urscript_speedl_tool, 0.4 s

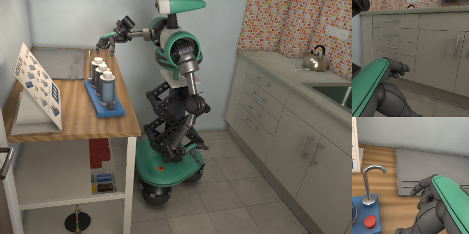R -356 512 1673, -8 93 -35, -98 -1 20, 47, tips 15 4 124, 15 89 125, 7 44 74, -10 40 66, -21 39 60. L 293 1026 1469, 83 55 -7, -38 48 -79, 96, tips 15 12 123, 21 -106 124, 4 -106 125, -13 -107 122, -28 -104 102. Base. Camera 1532, 6 47 88, 99 -12 0

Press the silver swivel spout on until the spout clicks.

speedl(in_tool([-0.013, -0.009, -0.048, 0.01, 0.00, -0.01]), a=5) # right
rq_move(131) # right
set_thumb([0.000, 0.000, 0.000]) # right
set_index([0.000, 0.000, 0.000]) # right
set_middle([0.000, 0.000, 0.000]) # right
set_ring([0.000, 0.000, 0.000]) # right
set_little([0.000, 0.000, 0.000]) # right
speedl(in_tool([0.000, 0.000, 0.000, 0.00, 0.00, 0.00]), a=5) # left
rq_move(0) # left
set_thumb([0.000, 0.000, 0.000]) # left
set_index([0.000, 0.000, 0.000]) # left
set_middle([0.000, 0.000, 0.000]) # left
set_ring([0.000, 0.000, 0.000]) # left
set_little([0.000, 0.000, 0.000]) # left
set_base([0.000, 0.000, 0.000])
